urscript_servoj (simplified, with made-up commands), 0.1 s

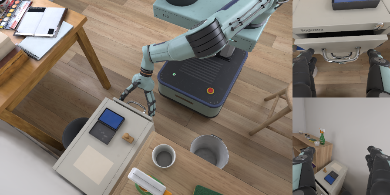R joints 30 -7 -4 133 76 69 -78, 544 -319 616, 86 51 -7, 51 -85 13, 152, tips 0 -92 177, 15 90 178, -15 90 178. L joints -14 85 24 100 71 -76 66, 595 -121 44, 65 1 -76, 1 -100 0, 152, tips 0 92 177, 15 -91 177, -15 -91 178. Torso joints 388. Camera 917 263 1060, -34 -32 -89, -53 84 -10
right: servoj([0.5232, -0.1278, -0.0692, 2.3222, 1.3189, 1.2058, -1.3564])
right: rq_move(0)
right: set_thumb([0.000, -0.092, 0.177])
right: set_index([0.015, 0.090, 0.178])
right: set_middle([-0.015, 0.090, 0.178])
left: servoj([-0.2395, 1.4865, 0.4145, 1.7535, 1.2330, -1.3284, 1.1458])
left: rq_move(0)
left: set_thumb([0.000, 0.092, 0.177])
left: set_index([0.015, -0.091, 0.177])
left: set_middle([-0.015, -0.091, 0.178])
set_torso([0.388])

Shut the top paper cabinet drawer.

right: servoj([0.5236, -0.1257, -0.0702, 2.3240, 1.3198, 1.2077, -1.3610])
left: servoj([-0.2354, 1.4944, 0.4024, 1.7244, 1.1996, -1.3172, 1.1326])
left: set_index([0.015, -0.090, 0.178])
set_torso([0.389])
